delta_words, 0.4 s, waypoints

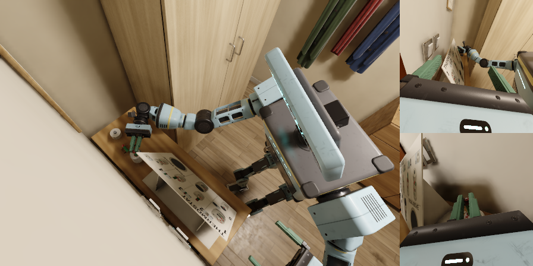R -246 799 353, -6 1 -100, -100 2 6, 13. L 217 584 -5, -69 7 72, 72 -4 69, 110. Base. Camera 921, 5 87 49, 100 -6 0

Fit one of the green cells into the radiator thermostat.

R down 2 close 13 L right 0
